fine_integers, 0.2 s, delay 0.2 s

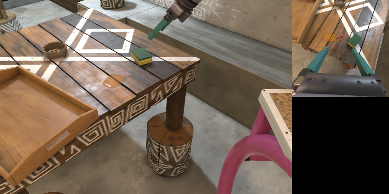R 711 415 203, 23 58 -78, 90 -43 -5, 80. Camera -81 408 570, 76 5 -65, 5 -100 -2
71132,41517,20273,-22459,-13940,-7502,8000

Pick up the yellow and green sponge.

76396,44152,17491,-26408,-10418,-6707,8000
